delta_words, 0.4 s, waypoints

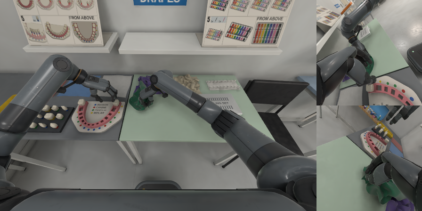R -69 570 452, 1 100 0, -100 1 -7, 0, tips 17 42 122, 24 56 124, 6 55 123, -14 43 57. L -258 439 382, 1 100 0, -98 1 -20, 41, tips 16 -18 123, 26 -75 124, 6 -75 124, -13 -40 67. Base. Head 0 52. Camera 1421, 0 79 61, 100 0 0

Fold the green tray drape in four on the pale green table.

R right 10 up 41 near 4 cw 1t502508497i500495498m500497499r500499500 L right 0t500500500i500500500m500500500r500500499 B500500500
